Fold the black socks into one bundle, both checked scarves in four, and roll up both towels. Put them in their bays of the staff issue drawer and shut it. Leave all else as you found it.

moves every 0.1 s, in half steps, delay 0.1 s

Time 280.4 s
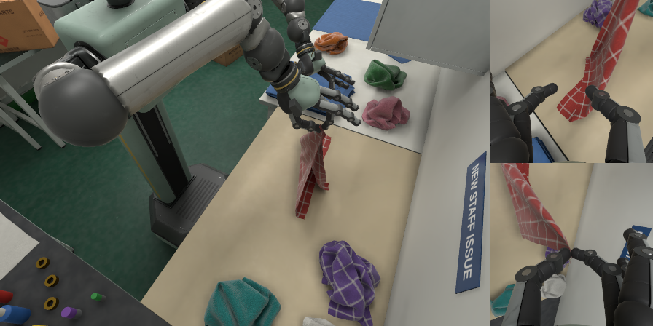C553 R543612362559580494580440492000t500490643i523578645m500507644r477577645e448555315 L559646424533560427406519473040t500530645i523398629m500472646r477400631e505592546

R494436497499496485500 L490490485488492502500
R495438498499496485500 L489492483489492501500
R497438499501496484500 L487492484489494501500
R497436499501496484500 L486492482488494499500
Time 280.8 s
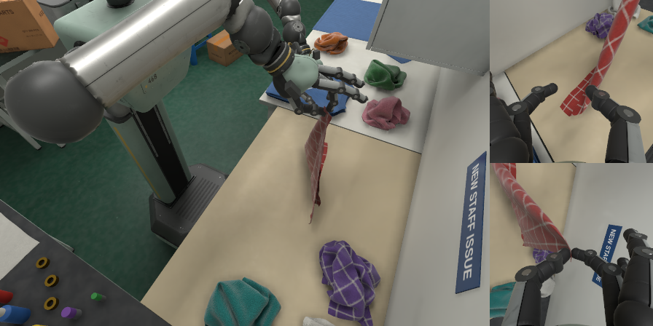C553 R542599362569573495572431494000t500490643i523578645m500507644r477577645e442551313 L557644421536554424407515466040t500530645i523398629m500472646r477400631e505593547

R495434498498496483500 L487492480488492499500
R495436498499496485500e477484494 L486492478489492501500
R495436498499496485500 L486494478489492501500
R495436498501496484500 L486494478489492501500
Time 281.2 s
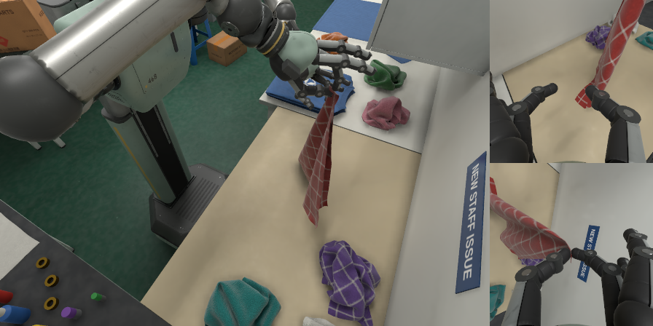C553 R542585362577564497564423497000t500490643i523578645m500507644r477577645e437548311 L555643417540548422409511460040t500530645i523398629m500472646r477400631e505594546

R495436498501496484500 L483494477489492501500
R495436498499496485500 L482494475487492500500
R495436498499496485500 L484496474487492500500
R496436500501496484500e479490495 L485496476489492501500
